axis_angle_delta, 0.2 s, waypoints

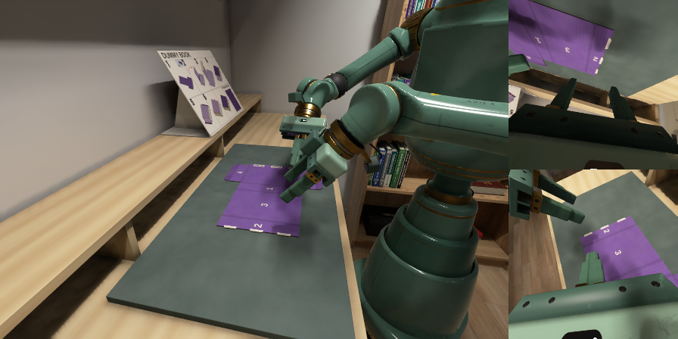R 559 65 134, 39 62 -68, 84 -54 -1, 0. L 606 182 140, 57 -30 -77, 36 93 -10, 61. Base. Camera 737 589 384, -13 -89 -44, -99 15 -1

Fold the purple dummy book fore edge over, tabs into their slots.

right position: 0.0 -0.1 -1.9; rotation: 0.92 -0.13 0.37 0.1
left position: 0.0 0.0 -1.9; rotation: 0.33 -0.60 0.72 0.1
